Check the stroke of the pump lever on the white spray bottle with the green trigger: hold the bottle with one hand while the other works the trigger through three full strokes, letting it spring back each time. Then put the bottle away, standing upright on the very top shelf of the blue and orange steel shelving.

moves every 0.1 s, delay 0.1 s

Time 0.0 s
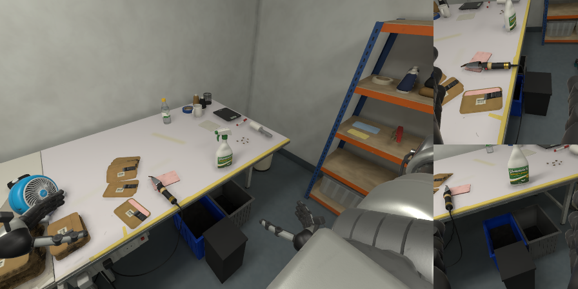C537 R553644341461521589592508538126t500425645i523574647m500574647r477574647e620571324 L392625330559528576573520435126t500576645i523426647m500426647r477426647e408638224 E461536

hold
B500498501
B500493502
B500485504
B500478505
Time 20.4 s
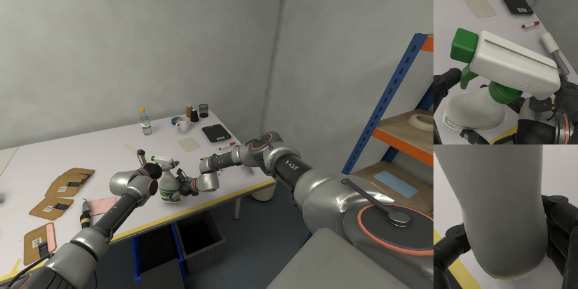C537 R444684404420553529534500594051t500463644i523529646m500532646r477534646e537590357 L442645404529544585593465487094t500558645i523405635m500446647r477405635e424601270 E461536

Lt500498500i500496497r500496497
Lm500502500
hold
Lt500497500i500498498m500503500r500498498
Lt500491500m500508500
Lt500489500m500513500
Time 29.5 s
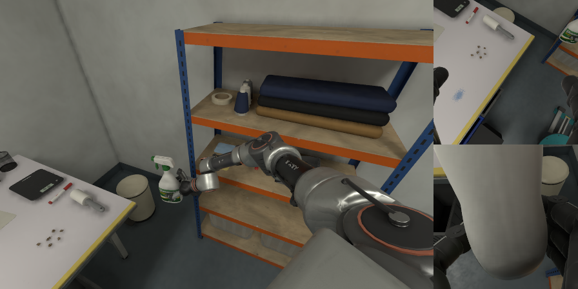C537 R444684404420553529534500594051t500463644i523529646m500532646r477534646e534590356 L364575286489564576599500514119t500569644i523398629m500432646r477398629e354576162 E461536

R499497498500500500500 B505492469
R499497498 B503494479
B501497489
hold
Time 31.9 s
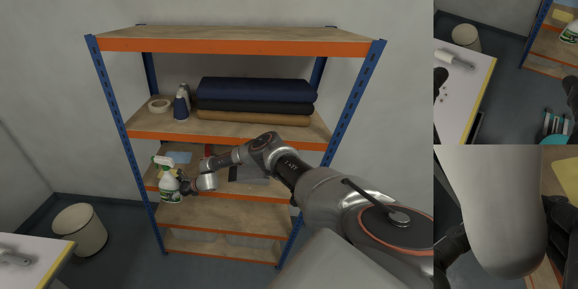C537 R444684404420553529534500594051t500463644i523529646m500532646r477534646e536590357 L364575286489564576599500514119t500569644i523398629m500432646r477398629e353576165 E461536

B503497485
B503497486
B503498487
B502498488
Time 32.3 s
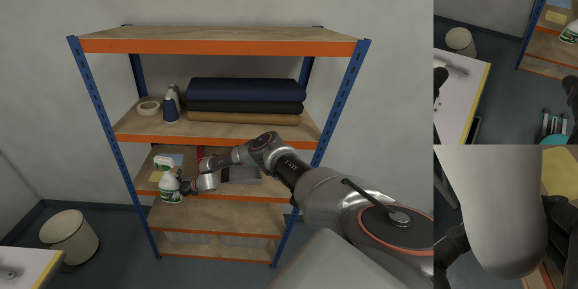C537 R444684404420553529534500594051t500463644i523529646m500532646r477534646e536590357 L364575286489564576599500514119t500569644i523398629m500432646r477398629e353576165 E461536

B501498490
Ri500483496m500482496r500483497 B502498491
B502498492
B502499493
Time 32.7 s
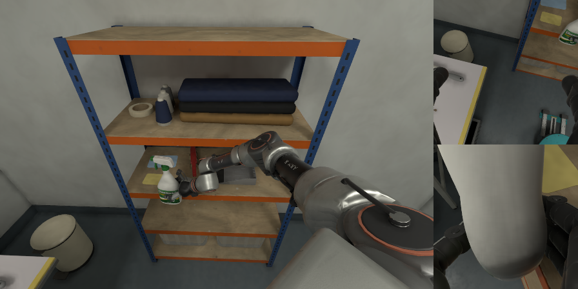C537 R444684403420553527533501594051t500462644i523528646m500531646r477532646e536590358 L364575286489564576599500514119t500569644i523398629m500432646r477398629e353576167 E461536

Rm500484496r500486497 B501500495
B500499497
hold
hold
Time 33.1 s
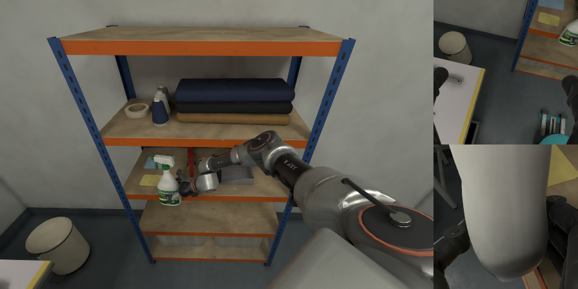C537 R444684403419553526532502595051t500461644i523529647m500530647r477531646e537590358 L364575286489564576599500514119t500569644i523398629m500432646r477398629e353576167 E461536

B500500499
hold
B501499498
B501499497
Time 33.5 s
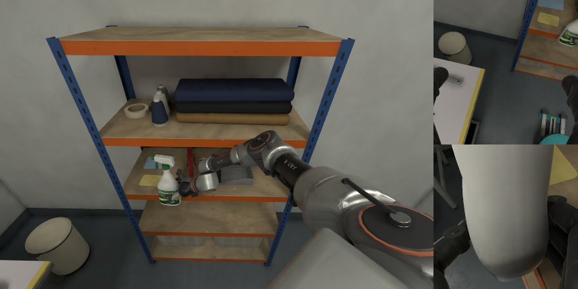C537 R444684403419553526532503595051t500461644i523529647m500530647r477531646e536590358 L364575286489564576599500514119t500569644i523398629m500432646r477398629e353576167 E461536

B501500497
Rm500485496r500489498 B501500496
B500499496
B501499495
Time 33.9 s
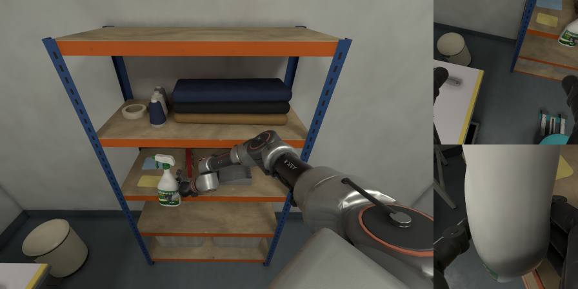C537 R444684402419553526532503595052t500460644i523529647m500530647r477529646e536590358 L364575286489564576599500514119t500569644i523398629m500432646r477398629e354576167 E461536

B502499495
Rm500484496r500488496 B501499494
B501499494
B501499494
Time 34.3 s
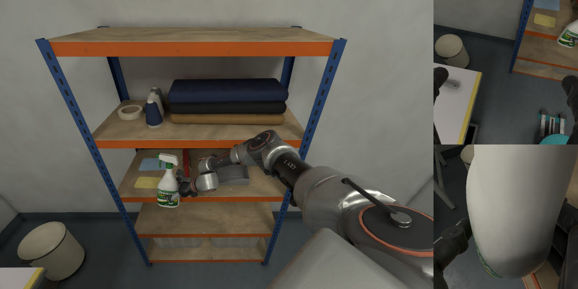C537 R443684402419553525532504595053t500459644i523529647m500529647r477528646e536590358 L364575286489564576599500514119t500569644i523398629m500432646r477398629e353576167 E461536

B502499493
B502499492
B501498492
B501498492
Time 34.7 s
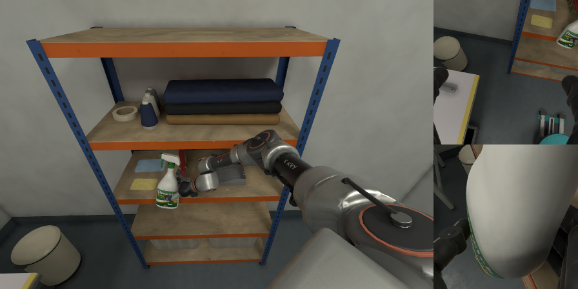C537 R443683402419553524531504595054t500457644i523530647m500528647r477526645e536589359 L364575286489564576599500514119t500569644i523398629m500432646r477398629e354576167 E461536

B502499492
B502499492
B502499492
B502499491
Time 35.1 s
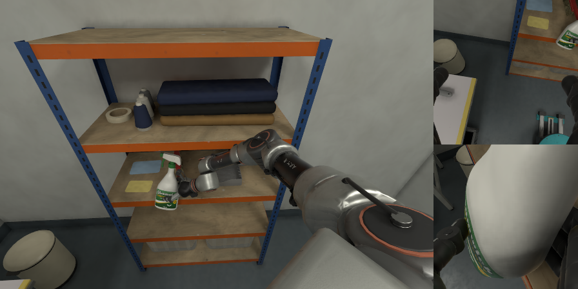C537 R443683402418553524531505595056t500454644i523530648m500527647r477524645e536589359 L364575286489564576599500514119t500569644i523398629m500432646r477398629e353576167 E461536

B502498491
B502498491
B502499491
B502499492
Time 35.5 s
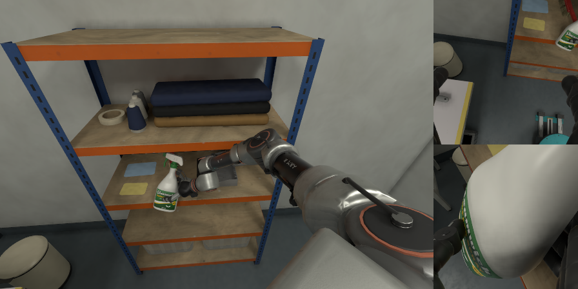C537 R443682401418552523531506595059t500450643i523530648m500527647r477522644e535589359 L364575286489564576599500514119t500569644i523398629m500432646r477398629e353576168 E461536

B501499492
B501499491
B502499491
B502499492
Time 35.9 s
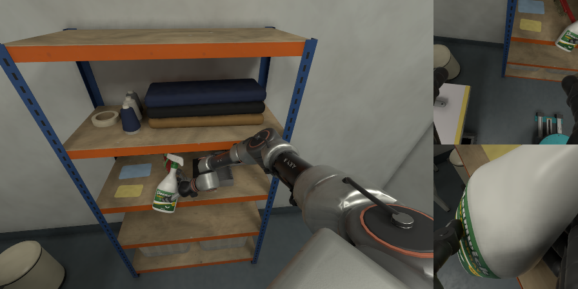C537 R443682401418553522530507595061t500448643i523531648m500527647r477521644e536588360 L364575286489564576599500514119t500569644i523398629m500432646r477398629e354577168 E461536

B502499492
B502499492
B501499493
B501499493
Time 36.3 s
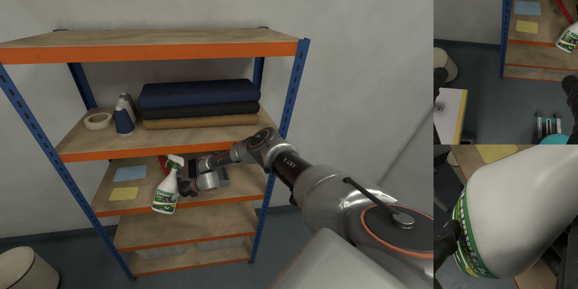C537 R443682401418552521530509595063t500446643i523530648m500526647r477520644e535588360 L364575286489564576599500514119t500569644i523398629m500432646r477398629e353577168 E461536

B502499493
B502499494
B501499494
B501500494
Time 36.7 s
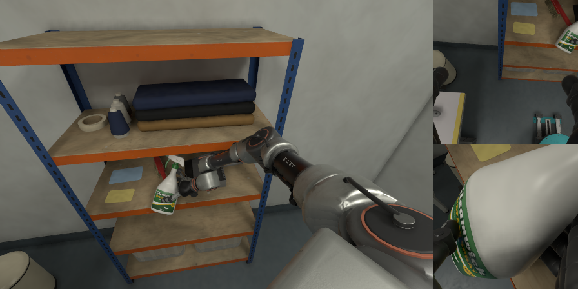C537 R443681401417552520530510595065t500444643i523530648m500526647r477520644e535587360 L364575286489564576599500514119t500569644i523398629m500432646r477398629e353577168 E461536

B501500495
B501499496
B501499496
B501499497
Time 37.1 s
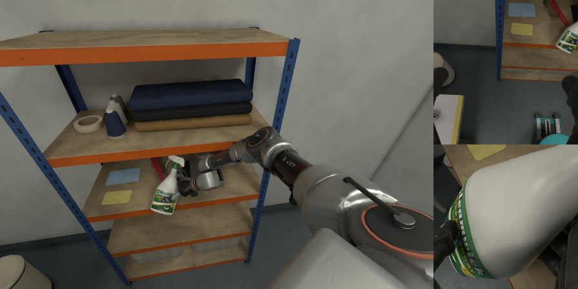C537 R443681401417552520530510595066t500443642i523530648m500526647r477519643e535587361 L364575286489564576599500514119t500569644i523398629m500432646r477398629e353577169 E461536

B500500497
hold
B500500498
hold
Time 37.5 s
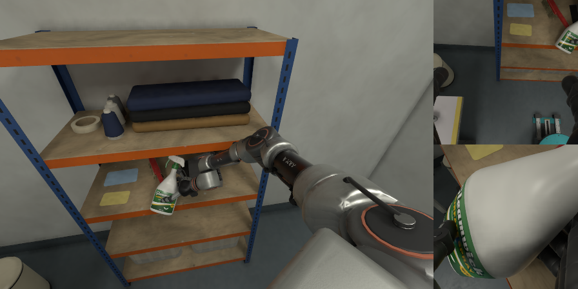C537 R443681401417552520529510595066t500442642i523530648m500525647r477519643e535587360 L364575286489564576599500514119t500569644i523398629m500432646r477398629e353577169 E461536

hold
B501499496
B502499491
B502499491
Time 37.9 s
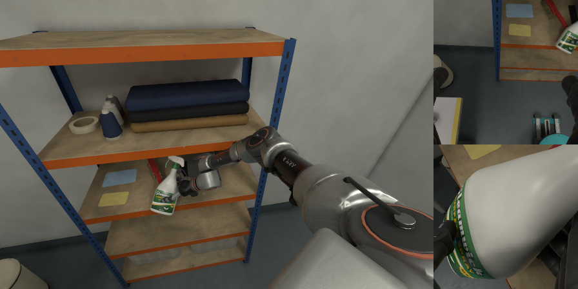C537 R443681401417552520529510595066t500441642i523530648m500525647r477519643e535587361 L364575286489564576599500514119t500569644i523398629m500432646r477398629e353577168 E461536

hold
hold
hold
hold
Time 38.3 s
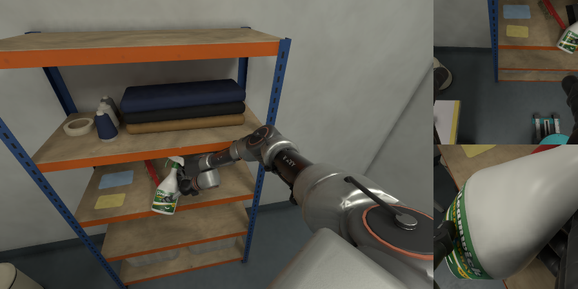C537 R444680401417552519528509596067t500441642i523530648m500525647r477518643e535586361 L364575286489564576599500514119t500569644i523398629m500432646r477398629e352577169 E461536

hold
hold
R500504505499500500500 E503495
E512475
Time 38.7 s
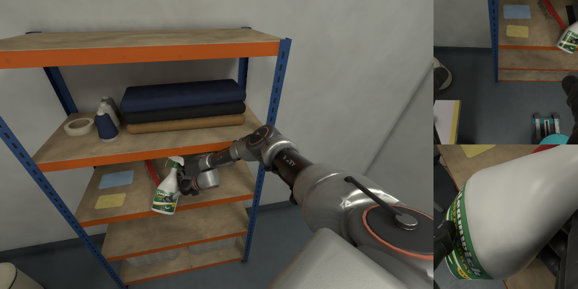C537 R444680401417553517527512595066t500442642i523531648m500526647r477519643e535586361 L364575286489564576599500514119t500569644i523398629m500432646r477398629e352577169 E461536

Rt500547490i500478493m500483494r500493498 E524449
R503505504499500499500 L498503507 E490522
R503505504498501499500
Rt500542491i500479495r500489497
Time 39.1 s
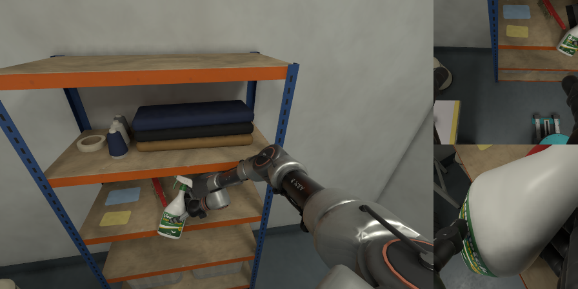C534 R449682398416553511526521594058t500453644i523531647m500529647r477524645e536585360 L365576289491564577599500511119t500569644i523398629m500432646r477398629e351578172 E463534

hold
hold
R500504500499500500500
R501506498
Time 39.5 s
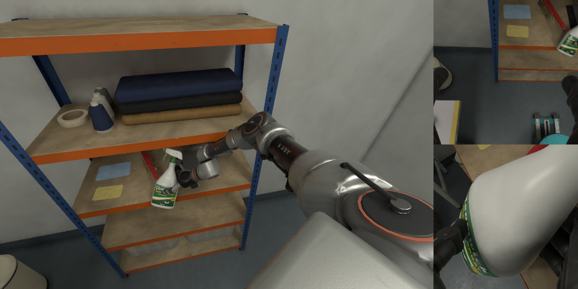C539 R443680396416553508522522595058t500454644i523532647m500530647r477524645e532583362 L363574284488564576599500515119t500569644i523398629m500432646r477398629e354575166 E460539

R499501503
R500495502
R502495496
R503497490 L501500499
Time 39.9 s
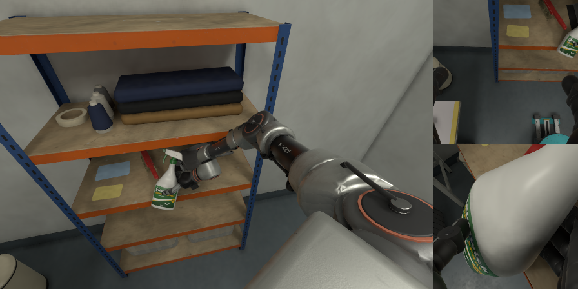C540 R443681393416553506522523595057t500456644i523532647m500531647r477525645e533583360 L363574284488564576599500515119t500569644i523398629m500432646r477398629e354575164 E460539

R504498486
R504497483503500499500i500482495m500481495r500486496
R505494477505500499500
R506490470508500498500i500484496r500484495 L501499498
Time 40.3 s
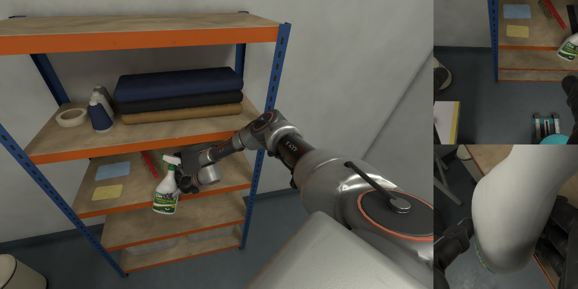C540 R445681385417555509523519595052t500460645i523530647m500530646r477527645e539582360 L363574284488564576599500515119t500569644i523398629m500432646r477398629e354575164 E460539

R508488465510500496500
R507487462511500496500
R508487462511499496500
R509486465512499496500e540537475
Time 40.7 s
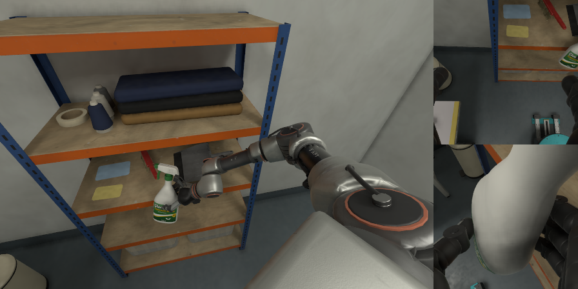C540 R448677370421559518524503597052t500460645i523530647m500530646r477527645e558590358 L363574284488564576599500515119t500569644i523398629m500432646r477398629e354575164 E460539

R507485465512499497500e530533475
R506484465512500497500e523532474
R506486467512500497500e517529475
R504488473509500498500e511524478
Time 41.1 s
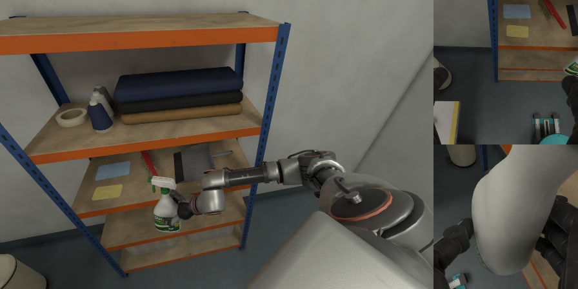C540 R452672355425560528522482596052t500460645i523530647m500530646r477527645e573605346 L363574284488564576599500515119t500569644i523398629m500432646r477398629e354575164 E460539

R502491480506500499500e508526476
R501495490503500499500e505518483
Re501506494
hold
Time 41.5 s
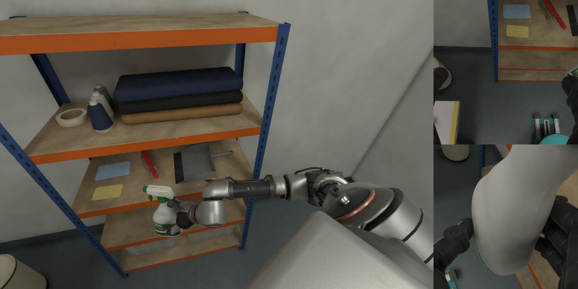C540 R453669348428560533521474594052t500460645i523530647m500530646r477527645e577615337 L363574284488564576599500515119t500569644i523398629m500432646r477398629e354575165 E460539

hold
R500498499500500501500 E502495
R501498499 E513476
Rt500535489i500485496m500482496r500483494 E529449
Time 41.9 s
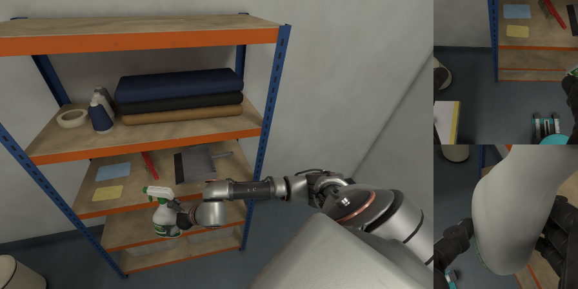C539 R453670348427560534522474594052t500460645i523530647m500530646r477527645e577616336 L363574284488564576599500515119t500569644i523398629m500432646r477398629e354576165 E461538

E541427
E542426
E531446
hold
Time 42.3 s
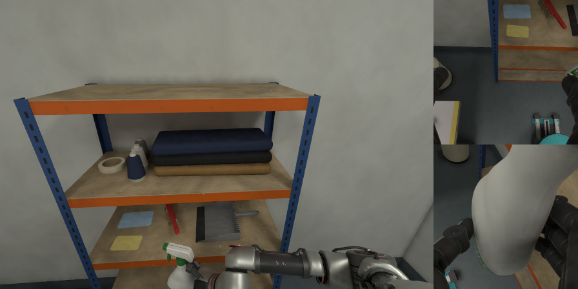C523 R473677352433560545537474589052t500460645i523530647m500530647r477527645e594623320 L374581304501564577600500499119t500569644i523398629m500432646r477398629e346583187 E470522

hold
hold
hold
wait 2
R502486500
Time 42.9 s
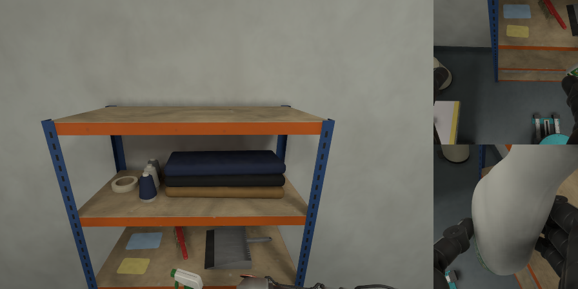C519 R478678353435560547540474588052t500460645i523530647m500530647r477527645e598624317 L377583308504564577600500495119t500569644i523398629m500432646r477398629e345584193 E472518

R503472500500501500500
R504460501500502500500
R505452502500502500500
R505448503500502500500
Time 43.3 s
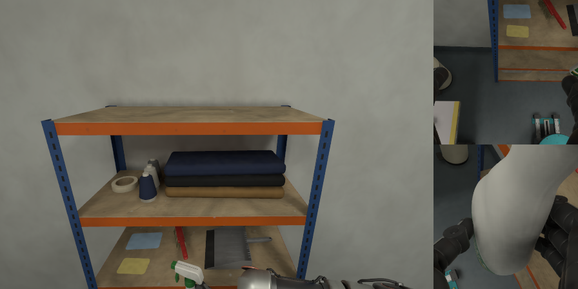C519 R479668354436560548541474587052t500460645i523530647m500530647r477527645e599621319 L377583308504564577600500495119t500569644i523398629m500432646r477398629e345584193 E472518

R505448503500502500500
R505448503500502500500e503477514
R505447503500502500500i500486497
R505447503
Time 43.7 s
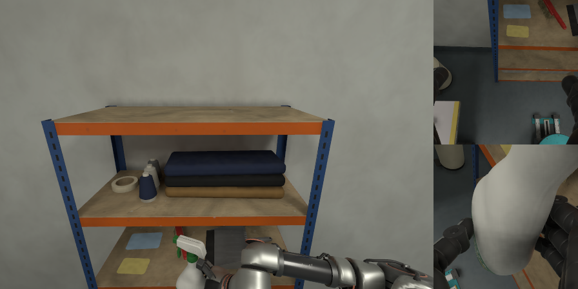C519 R482646355438561550544474586052t500460645i523530647m500530647r477527645e602611324 L377583308504564577600500495119t500569644i523398629m500432646r477398629e345584193 E472518

R506448503500502500500
R505448503
R505447503501502500500
R505447504501502500500
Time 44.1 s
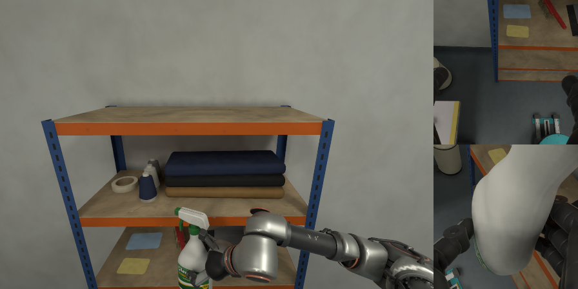C519 R484624357440561551546474585052t500460645i523530647m500530647r477527645e602603330 L377583308504564577600500495119t500569644i523398629m500432646r477398629e345584193 E472518

R505447503500502500500
R505447503500502500500
R505448503500502500500
R505448503500502500500
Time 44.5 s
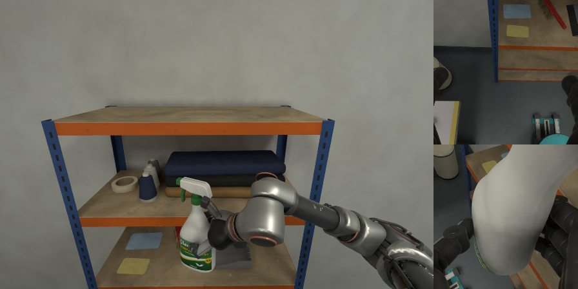C519 R487601358442561553549474583052t500460645i523530647m500530647r477527645e599594335 L377583308504564577600500495119t500569644i523398629m500432646r477398629e345584193 E472518

R506447503500502500500
R506447504500502500500
R505447504501502500500
R505447503501503500500
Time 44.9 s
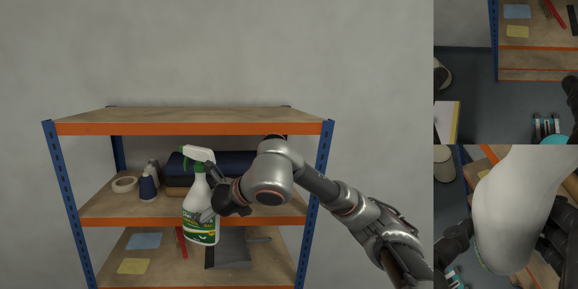C519 R489579360444562555551474582052t500460645i523530647m500530647r477527645e593584341 L377583308504564577600500495119t500569644i523398629m500432646r477398629e345584193 E472518

R505447503500503500500
R505447503500502500500
R505447502500502500500
R505447502e491459503
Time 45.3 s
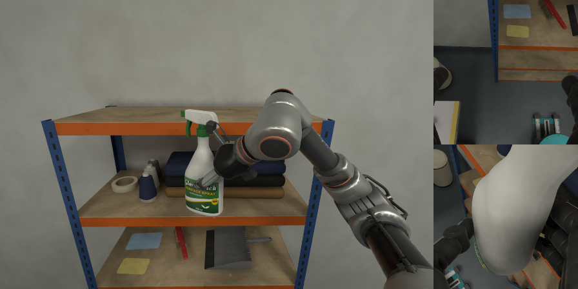C519 R492556361446562557553473580052t500460645i523530647m500530647r477527645e585572346 L377583308503564577600500495119t500569644i523398629m500432646r477398629e345584193 E472518

R505448502501502500500e502453498
R507448502501503500500t500535488m500483496r500482493e502453495
R507448502e498458494
R505448502500502501500e498459492
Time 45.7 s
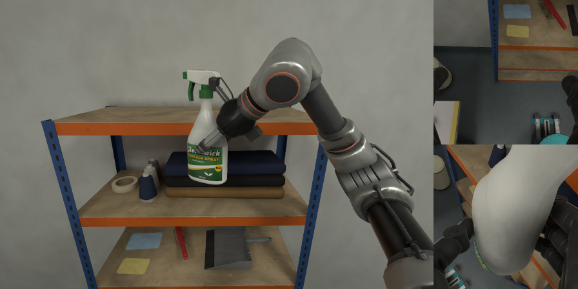C519 R494534363448563558556473578052t500460645i523530647m500530647r477527645e583553346 L377583308504564577600500495119t500569644i523398629m500432646r477398629e345584193 E472518

R505450503e499460490
R505453506501502500500e498465490
R505458508501502500500e493472492
R504464512501502500500e493477493
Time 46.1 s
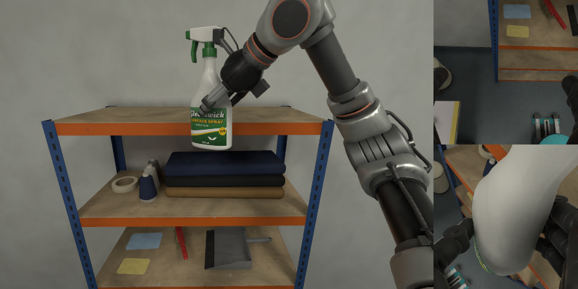C519 R496513365450563559558473577052t500461644i523530647m500530647r477527644e582536342 L377583308504564577600500495119t500569644i523398629m500432646r477398629e345584193 E472518

R503468516501502500500e496478492
R503473519e496482493
R502479521501502501500e494488496
R502484525i500486498m500483497
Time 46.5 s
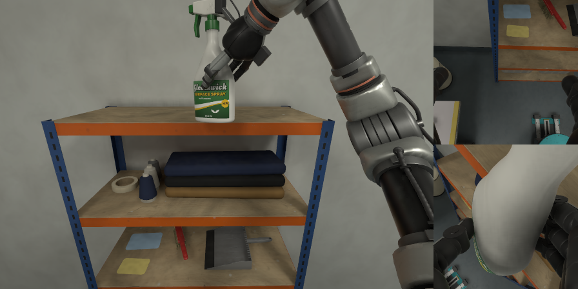C519 R498499373452563561559473576052t500461644i523530647m500530647r477527644e579526339 L377583308504564577600500495119t500569644i523398629m500432646r477398629e345584193 E472518

R502489529500502500500
R500494532500502500500
R500498535501502500500
R500502537
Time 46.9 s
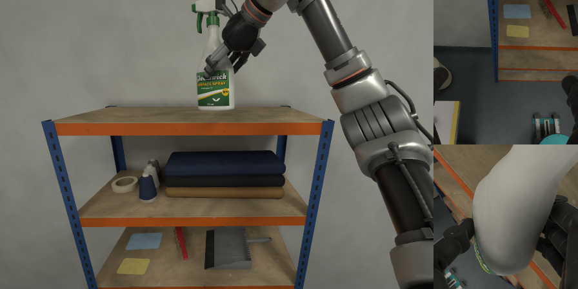C519 R499495386453564561561473574052t500461644i523531648m500531647r477527644e574524339 L377583308503564577600500495119t500569644i523398629m500432646r477398629e345584193 E472518

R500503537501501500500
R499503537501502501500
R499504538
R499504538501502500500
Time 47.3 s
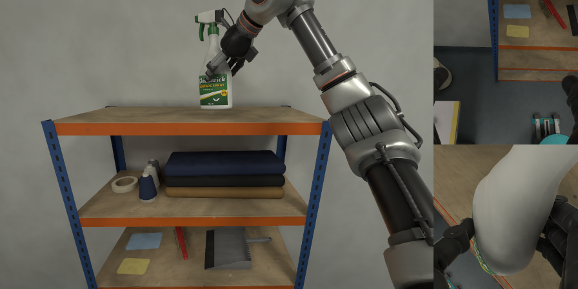C519 R498496404455564563563473573052t500461644i523531648m500531647r477527644e570524340 L377583308503564577600500495119t500569644i523398629m500432646r477398629e345584193 E472518

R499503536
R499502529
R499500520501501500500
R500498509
